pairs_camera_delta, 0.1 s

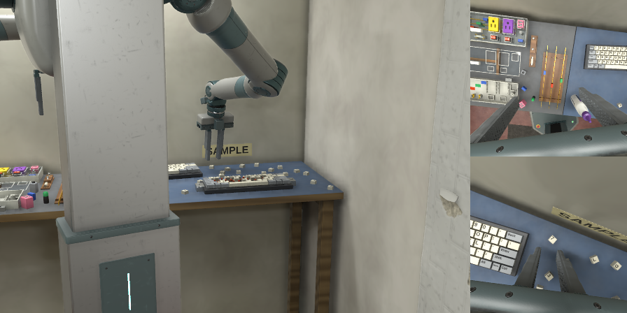R -83 -2 2025, -8 91 40, 90 -10 41, 33. L -547 -150 1716, 0 97 23, 89 -10 44, 128. Base. Camera 1334, 0 -97 -24

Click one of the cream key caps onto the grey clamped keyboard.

R: position x=-4 y=-1 z=+21 rotation rx=+5.9 ry=+25.9 rz=+7.9 | L: position x=+0 y=+0 z=+0 | base forward=+0 left=+0 turn_left=+0.0
